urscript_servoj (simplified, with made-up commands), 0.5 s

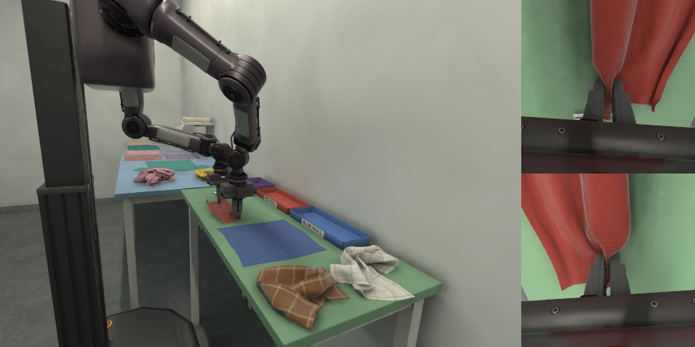R joints 56 21 -105 76 -55 -24 52, 391 -81 14, -1 1 -100, 100 0 -1, 4. L joints -1 8 -21 82 -33 -76 -36, 393 108 13, 0 0 -100, -100 0 0, 9. Torso joints 872. Base. Camera 60 -936 365, 43 88 -21, 90 -43 3
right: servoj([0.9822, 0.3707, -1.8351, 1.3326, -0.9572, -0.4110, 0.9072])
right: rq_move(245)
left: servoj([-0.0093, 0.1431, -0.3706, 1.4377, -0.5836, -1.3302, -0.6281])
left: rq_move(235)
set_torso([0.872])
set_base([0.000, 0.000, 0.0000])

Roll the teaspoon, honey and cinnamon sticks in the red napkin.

right: servoj([0.9922, 0.3846, -1.8269, 1.3609, -0.9784, -0.4159, 0.9209])
right: rq_move(249)
left: servoj([-0.0201, 0.1341, -0.3487, 1.4669, -0.6017, -1.3579, -0.6284])
set_base([0.000, 0.000, 0.0001])
